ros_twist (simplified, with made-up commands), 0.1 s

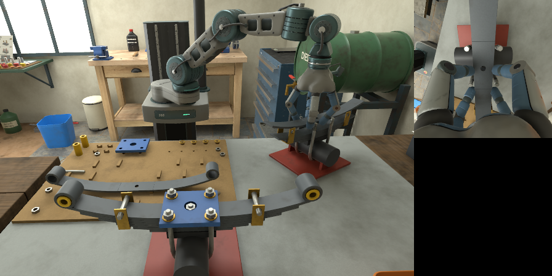R 496 498 164, -1 1 -100, 95 -32 -1, 54, tips 0 -35 156, 37 0 157, 0 37 156, -36 0 157. Base. Camera 1218 165 487, -89 2 -46, 3 100 -2

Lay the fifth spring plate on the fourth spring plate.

twist: {linear: {x: -0.001, y: 0.002, z: -0.024}, angular: {x: 0.00, y: 0.00, z: 0.00}}
gripper: {position: 0.039}
thumb: {thumb_x: 0.000, thumb_y: 0.000, thumb_z: 0.000}
index: {index_x: 0.000, index_y: 0.000, index_z: 0.000}
middle: {middle_x: 0.000, middle_y: 0.000, middle_z: 0.000}
ring: {ring_x: 0.000, ring_y: 0.000, ring_z: 0.000}
cmd_vel: {linear: {x: 0.000, y: 0.000}, angular: {z: 0.00}}
